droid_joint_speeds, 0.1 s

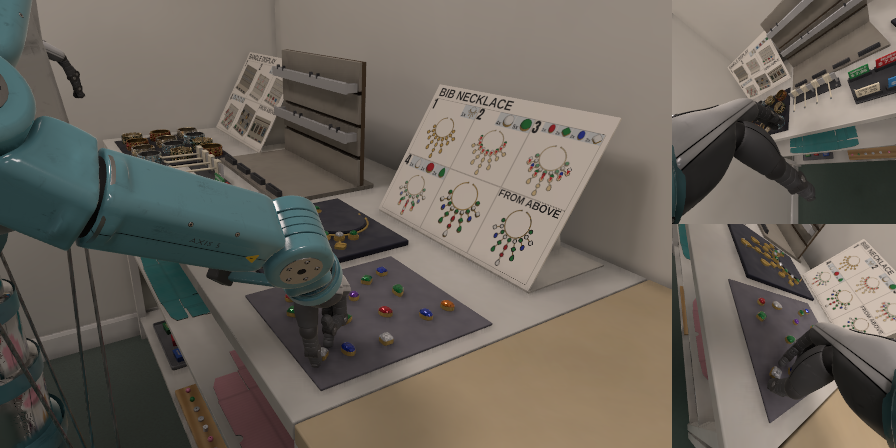R joints -54 35 34 100 87 -36 -54, 170 -513 15, 0 0 -100, 99 15 0, 13, tips 15 27 125, 15 67 126, 7 43 74. L joints 8 40 -1 143 32 -101 32, 372 283 238, 0 0 -100, -100 0 0, 96, tips 15 12 123, 21 -106 124, 4 -106 125. Torso joints 399. Base. Camera -297 -807 418, 80 47 -39, 51 -86 0

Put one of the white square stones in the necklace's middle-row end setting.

[0.00, 0.00, 0.00, 0.00, 0.00, 0.00, 0.00, 0.94, 0.000, 0.030, 0.000, 0.000, -0.030, 0.000, 0.000, 0.000, 0.000, 0.00, 0.00, 0.00, 0.00, 0.00, 0.00, 0.00, 0.00, 0.000, 0.000, 0.000, 0.000, 0.000, 0.000, 0.000, 0.000, 0.000, 0.000, 0.000, 0.000, 0.00]
